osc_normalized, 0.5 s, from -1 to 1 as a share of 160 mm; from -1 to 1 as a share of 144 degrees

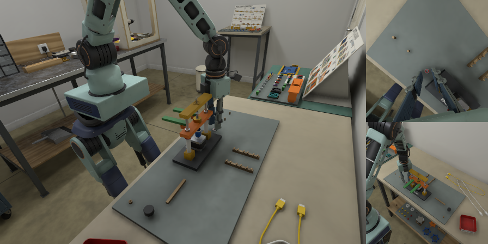R 443 127 51, 0 0 -100, 86 -51 0, 30. Base. Camera 714 -480 475, -48 70 -53, 85 53 -7

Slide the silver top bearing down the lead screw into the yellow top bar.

[0.004, 0.002, -0.105, 0.000, 0.000, 0.000, 0.57, 0.000, 0.000, 0.000]
